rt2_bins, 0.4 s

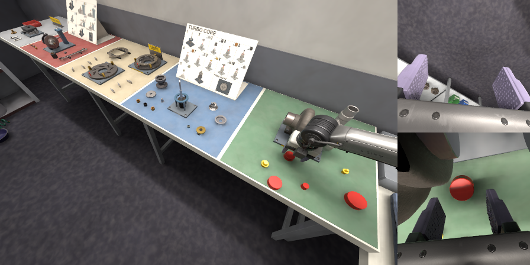R 558 -374 57, 16 -11 -98, -55 -83 0, 60. L 368 450 368, 0 0 -100, 0 -100 0, 94. Base. Head 0 52. Camera 235 0 596, 62 0 -79, 0 -100 0

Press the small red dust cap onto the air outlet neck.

0 129 128 125 126 124 128 92 128 128 128 128 128 128 0 128 128 128 128 128
